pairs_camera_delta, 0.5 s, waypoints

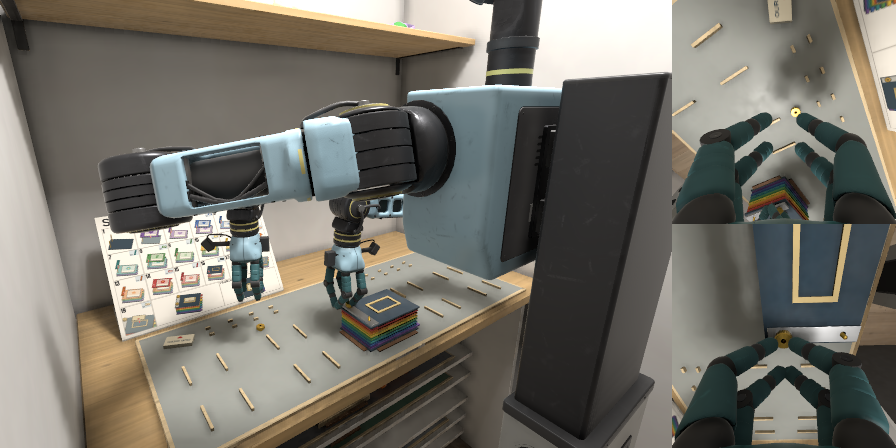R 16 173 824, -6 97 24, 57 23 -79, 10, tips 18 -13 130, 19 12 129, -19 7 131, -19 -5 131. L -191 147 813, 1 96 29, -10 -29 95, 24, tips 18 20 131, 19 -20 131, -19 -20 131, -19 20 131. Base. Camera 501, -1 -96 -29

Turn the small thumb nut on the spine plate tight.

R: position x=-3 y=+0 z=+7 rotation rx=+0.4 ry=+22.2 rz=+6.7 grip=-10 thumb thumb_x=+0 thumb_y=+3 thumb_z=-1 index index_x=+0 index_y=-3 index_z=-1 middle middle_x=+0 middle_y=-8 middle_z=-3 ring ring_x=+0 ring_y=+8 ring_z=-3 | L: position x=+0 y=+0 z=+0 rotation rx=-0.1 ry=+0.0 rz=+0.0 grip=+1 thumb thumb_x=+0 thumb_y=+0 thumb_z=+0 index index_x=+0 index_y=+0 index_z=+0 middle middle_x=+0 middle_y=+0 middle_z=+0 ring ring_x=+0 ring_y=+0 ring_z=+1 | base forward=+0 left=+0 turn_left=+0.0
